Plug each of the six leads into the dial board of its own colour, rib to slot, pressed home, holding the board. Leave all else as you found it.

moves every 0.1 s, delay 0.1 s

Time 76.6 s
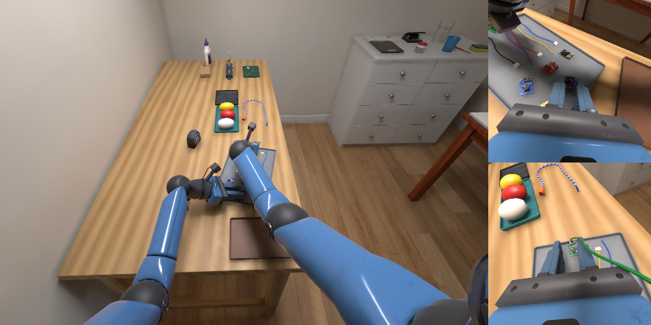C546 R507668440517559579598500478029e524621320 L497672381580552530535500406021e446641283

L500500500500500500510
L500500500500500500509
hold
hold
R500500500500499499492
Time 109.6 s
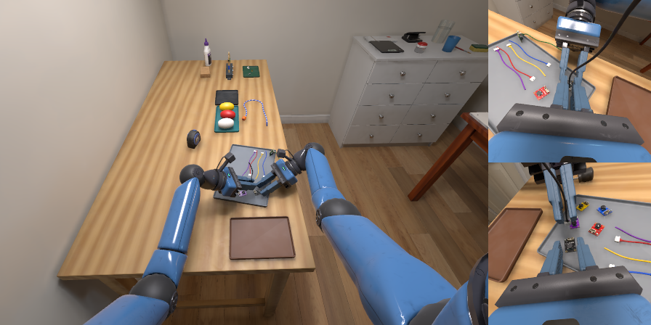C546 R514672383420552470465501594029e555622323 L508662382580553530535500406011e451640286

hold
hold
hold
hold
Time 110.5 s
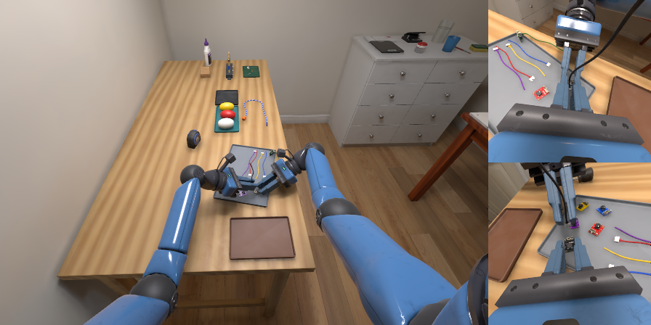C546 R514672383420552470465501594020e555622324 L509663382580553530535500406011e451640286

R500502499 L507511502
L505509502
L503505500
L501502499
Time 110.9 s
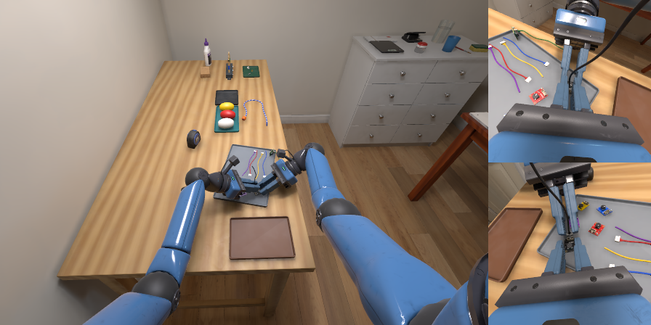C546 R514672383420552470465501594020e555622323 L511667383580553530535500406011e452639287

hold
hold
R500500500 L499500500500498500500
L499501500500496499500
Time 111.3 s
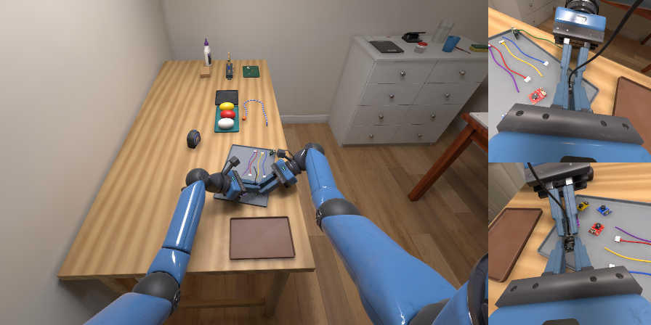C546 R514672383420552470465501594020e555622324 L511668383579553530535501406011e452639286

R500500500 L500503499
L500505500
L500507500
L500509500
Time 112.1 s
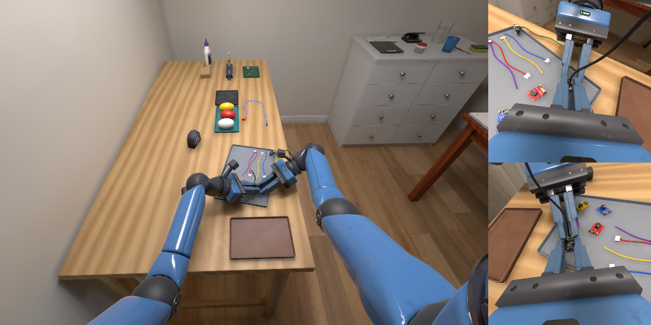C546 R514672384420552470466501594020e555622324 L511670383579551533538501407011e452640285

hold
hold
hold
hold
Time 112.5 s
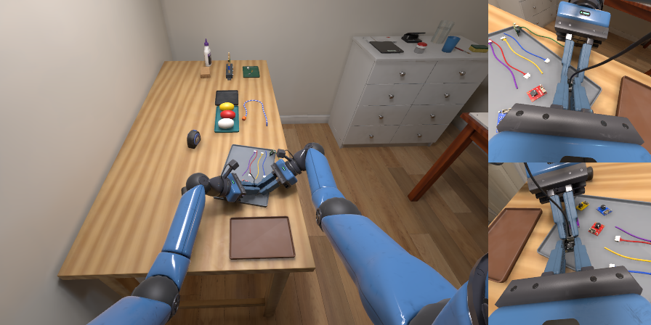C546 R514672384420552470466501594020e555622324 L511670383579551533538501407011e452640285

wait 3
L500509500
L500511500
hold
hold
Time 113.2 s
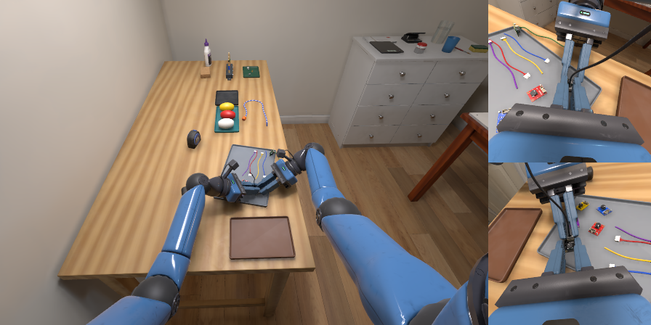C546 R514672384420552470466501594020e555622324 L511670384580550533538501407011e452640286

R500501500500499501500
hold
L500507500
L500504500498500502510
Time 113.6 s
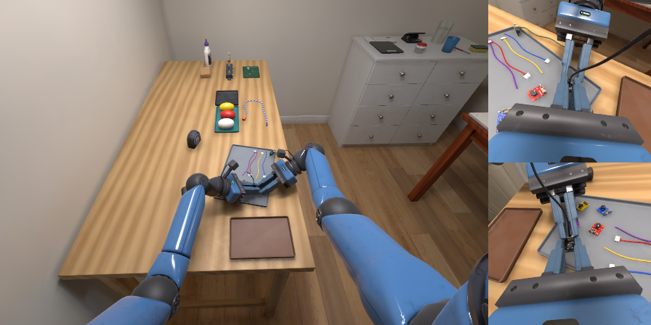C545 R514672384420552470465501594020e555622325 L511670384580550533538501407011e452640286

L500503499499500502505
hold
hold
L500501500
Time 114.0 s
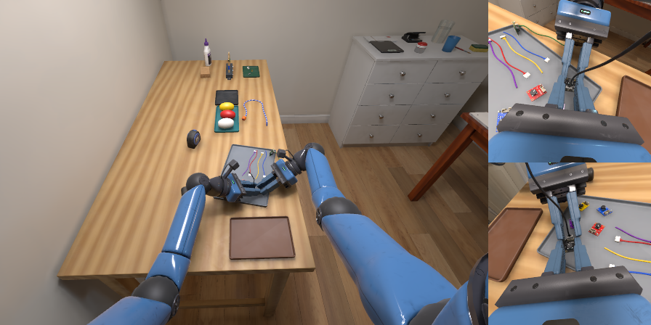C546 R514672383420551470465501594020e555622324 L511670383579552533538500408021e452640285

hold
L500500500
L500496500500501498500
L501491500501502496500
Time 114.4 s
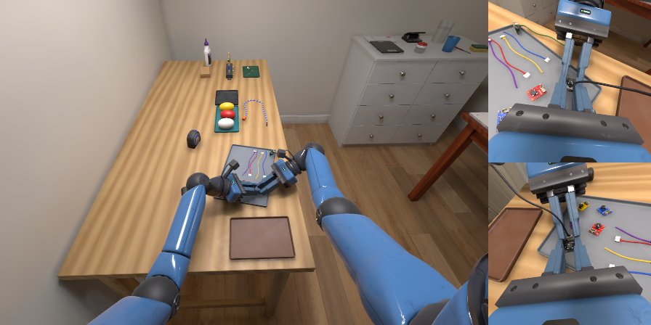C546 R514672383420551470465501594020e555621324 L511670383579552533538500408016e452640285

L501492501501501497500
hold
hold
L500500500500500500492
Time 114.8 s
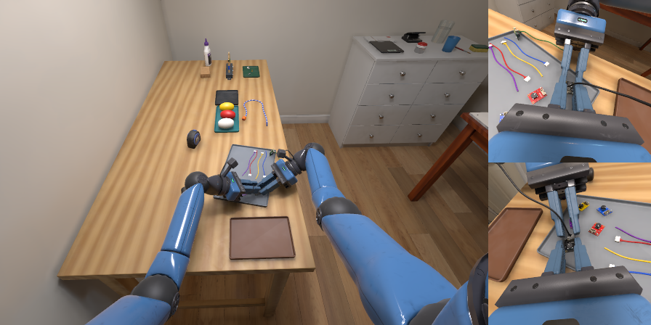C546 R514672383420551470465501594020e555621324 L511668383581549532537500407016e452640285

hold
hold
hold
hold
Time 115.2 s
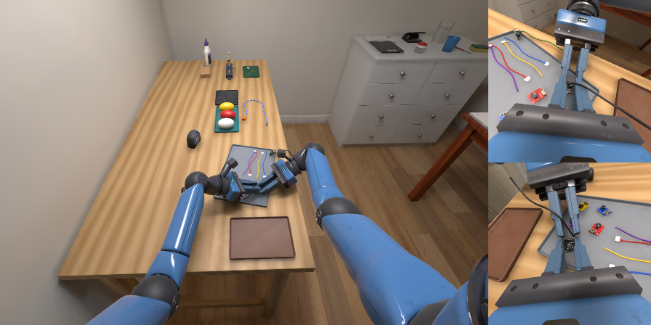C546 R514672383420551470465501594020e555621324 L511668383581549532537500407016e452640285

hold
hold
hold
hold
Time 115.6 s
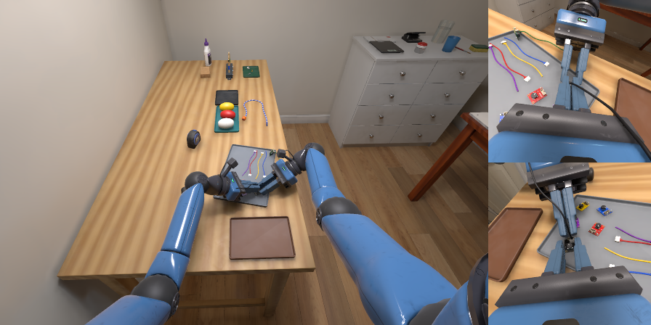C546 R514672383420551470465501594020e555621324 L511668383581549532537500407006e452640285

hold
hold
L500500500500500500495
hold
hold
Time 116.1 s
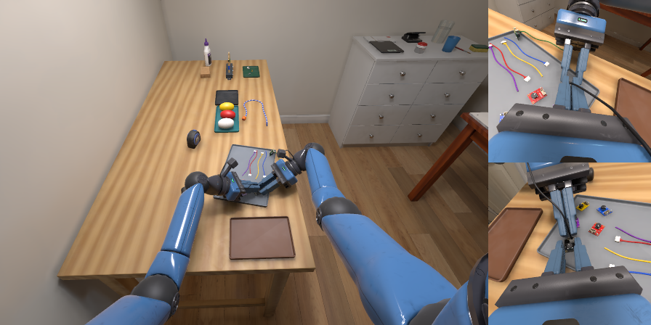C546 R514672383420551470465501594020e555621324 L511668383581549532537500407006e452640285

hold
hold
hold
hold
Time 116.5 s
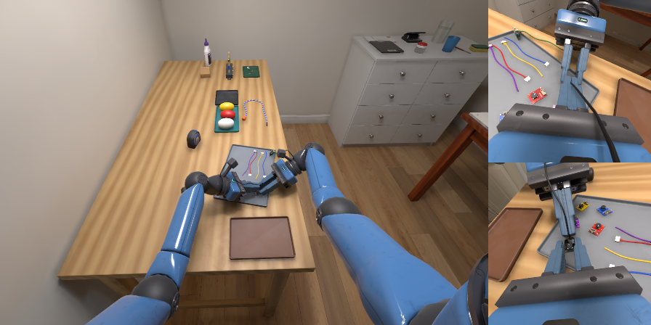C546 R514672383420551470465501594020e555621324 L511668383581549532537500407001e452640285

R500500500500500500510
R500500500500500500507
hold
hold
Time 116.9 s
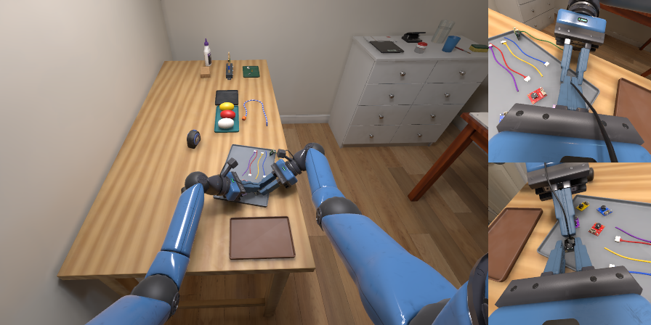C546 R514672383420551469465501594029e555621324 L511668383581549532537500407001e452640285

L500499499
L500496499499500501500
R500499500 L500494499498500503500
R501496499500502500500 L502492499496501507500
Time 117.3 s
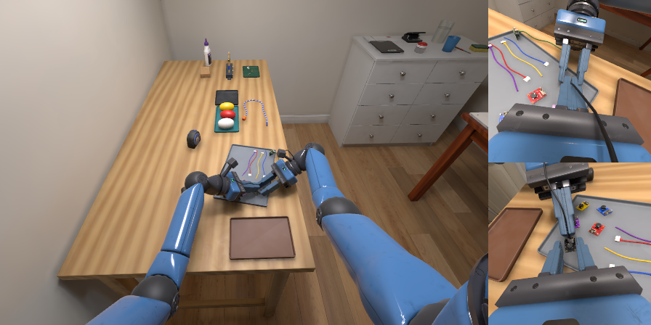C546 R514672383420551470465501594027e555621324 L511667383581550532537499407001e452640285

R502494499500505500500 L502491499494501511500
R503493498500510500500 L502490499493500515500
R503492497500516500500 L502492499492500516500
R503493497500519500500 L502493499491501516500
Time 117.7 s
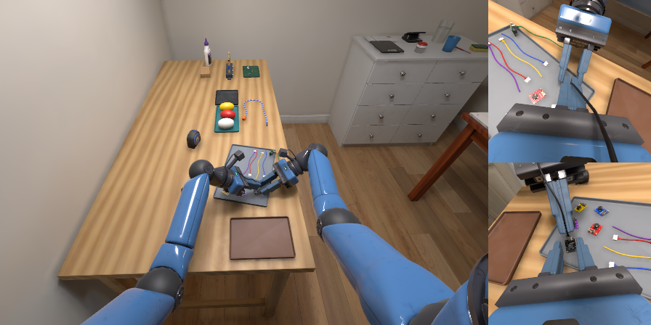C546 R515670383418552476473501596027e556628318 L512664383572564527536498407001e455637289

R502494498500520500500 L502495500492501515500
R500496498500520500500 L501497500494500512500
R500497498500520501500 L500498500496500508500
R500498498500520501500 L500498499498500504500
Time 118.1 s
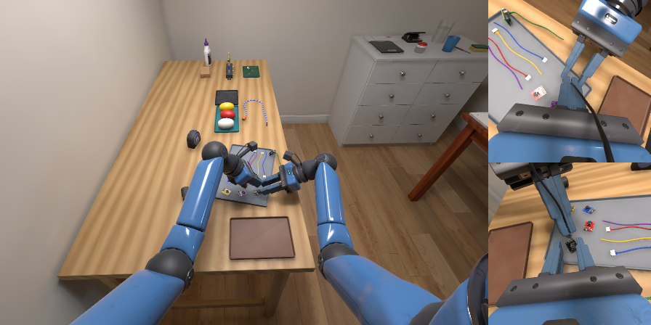C546 R516668382415552502502501600027e556642302 L513662383557580518537495407001e460629296

R500499498500520501500 L500499499
R500500498500518500500
R500500498500516500500
R500500499501510500500
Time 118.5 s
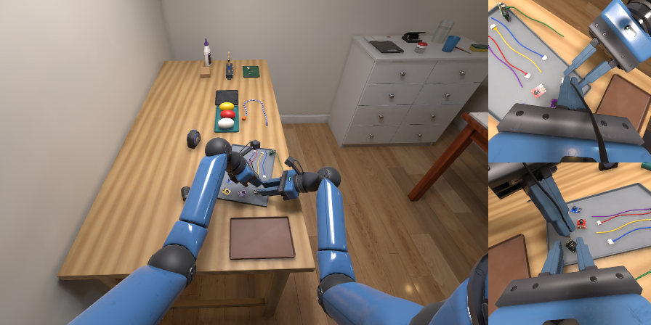C546 R516667381419552527532501595027e554650287 L513661382554583516537494407001e461628297

hold
hold
hold
hold
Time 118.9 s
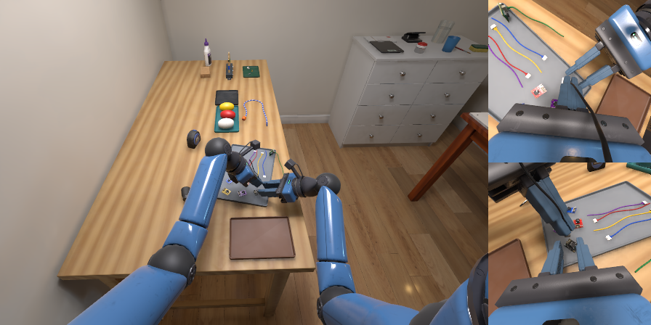C546 R516668381422552534540500592027e553651283 L513661383554583516537494407001e461628297

R497499500500505500494
R495499500500510500500
R495499500500510500500
R497499500500507500500
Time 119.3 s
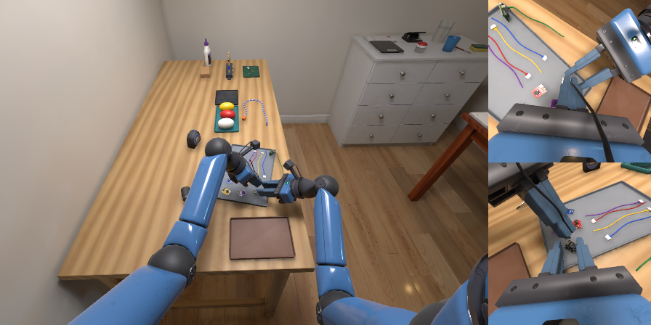C546 R515667381424552540547500588024e552652279 L513661382554583516537494407001e461628297

R498499500
R499500501
hold
hold
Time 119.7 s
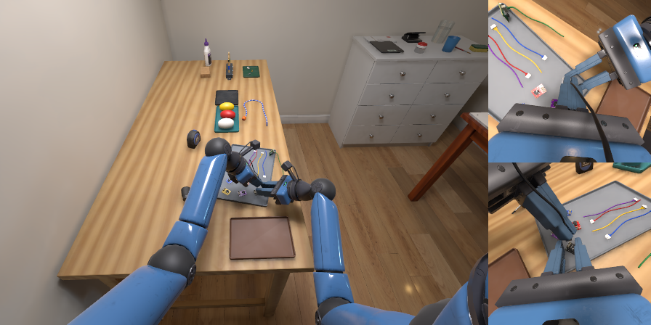C546 R514667381427552544552500585021e551653277 L513661383554583516537494407001e461628297

R500500499500500500478
hold
hold
hold
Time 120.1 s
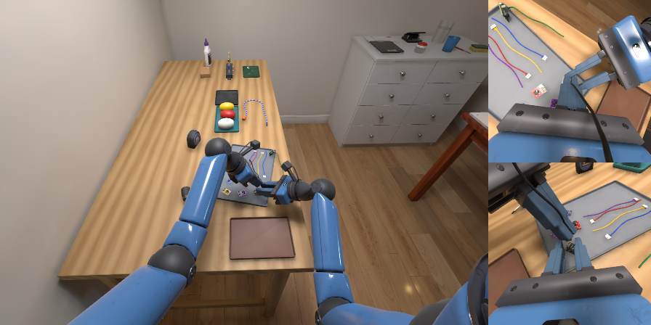C546 R514667381427552544552500585021e551653277 L513661383554583516537494407001e461628297

hold
R500499500
hold
hold
hold
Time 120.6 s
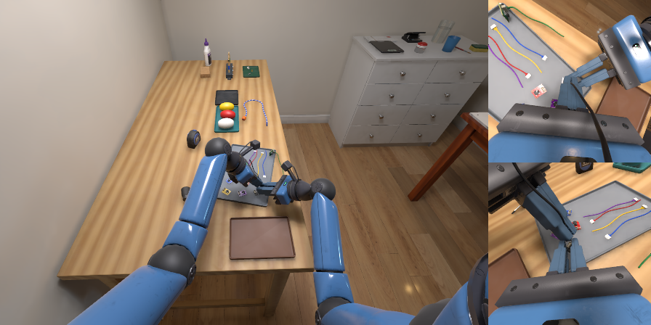C546 R514667381427552544552500585011e551653277 L513661383554583516537494407001e461628297

L500500500500500500510
L500500500500500500506
R500500500500499500500 L500499500
R500500500500496500500 L501497500501500498500
R500500500500491500500 L501496500503500495511
R500500501500485500500 L500497500505500491500
R500499501500482500500 L500498500506500489500
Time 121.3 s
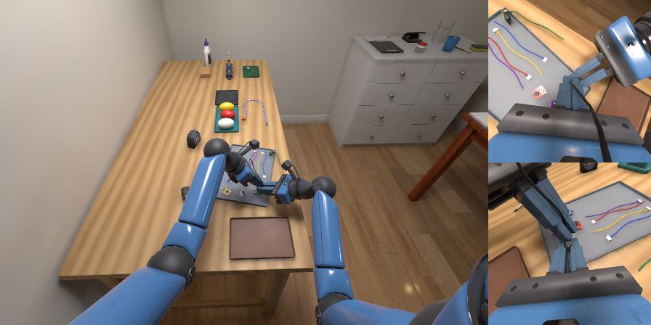C546 R514667382424552539546500589010e552652280 L513660383557580518537495407005e460629296

R500499501500481500500 L500498501506500489500
R500500501500480500500 L500498500506499488500
R500500501499480499500 L501499500506499488500
R500500501499481499500 L501499500506500490500
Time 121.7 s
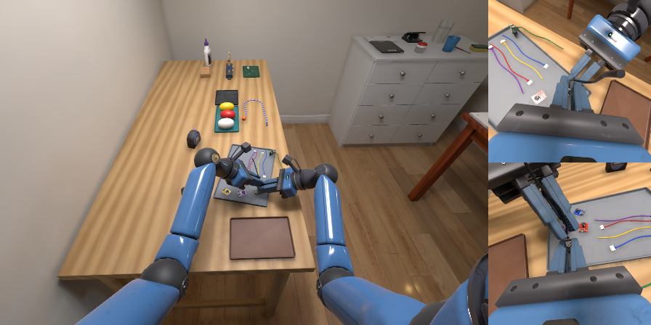C546 R514667382416551516518500598011e554646294 L513659383569567525536497407012e456635291

R500499501500481500500 L501499500505500491500
R500499501500481500500 L501500500504500493500
R500500501500481499500 L501501500502500495500
R500500501500483499500 L501501501501500497500
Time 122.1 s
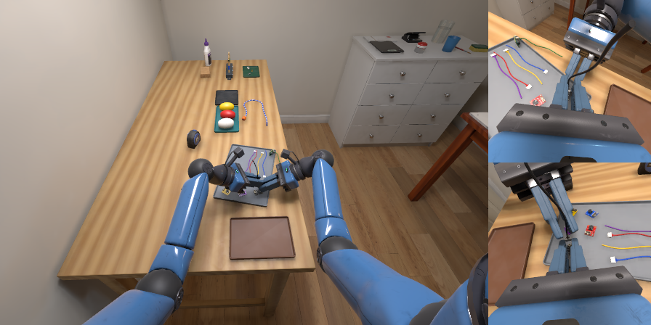C546 R514667383415552490489501599011e556637309 L514659383578555530536500407012e454638287

R500500501500485499500
R500500500500490499500
hold
R500499499501499500500
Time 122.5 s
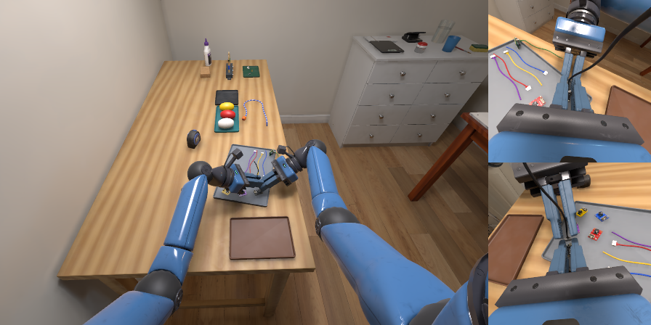C546 R514667383420552472467501594011e555626320 L514660383579553531536499407012e453638287

hold
R500500500500500500500
L500500500
hold
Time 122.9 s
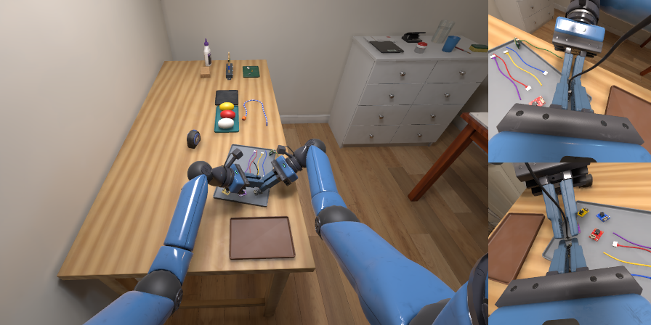C546 R514667383420553471466500594011e555626321 L514660383579553531536499407012e453638287

L500500499500500500496
L500501499501500499500
L499503499
L499503499501500499500
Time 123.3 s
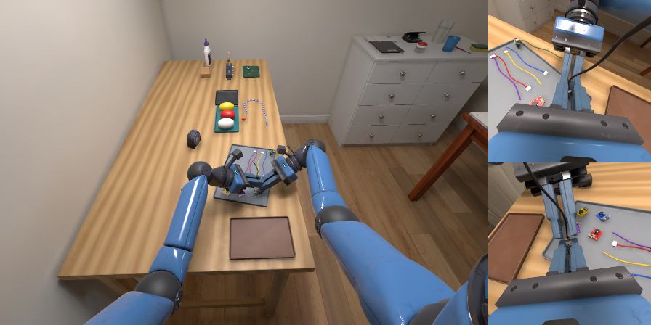C546 R514667383420553471466501594011e555625321 L514660383579553531536500407012e453638287

L499502499
L500501499500500499500
hold
hold
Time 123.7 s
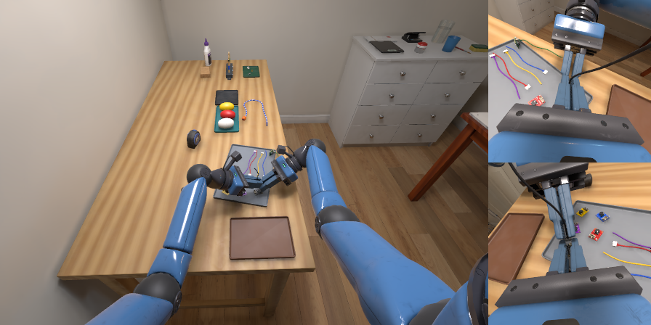C546 R514667383420553471466501594011e555625321 L514661383580551531536500407007e453639286

L500499500500500500493
hold
hold
hold
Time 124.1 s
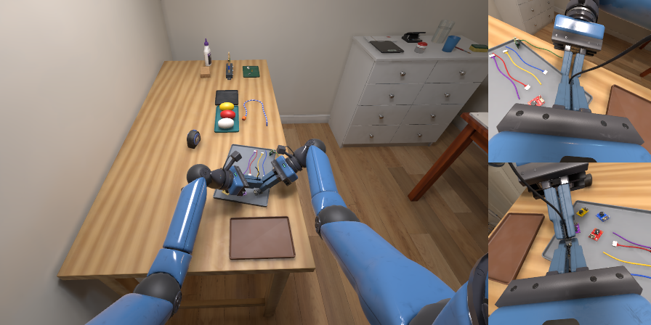C546 R514667383420553471466501594011e555625321 L514661383580551531536500407007e453639286

hold
hold
hold
hold
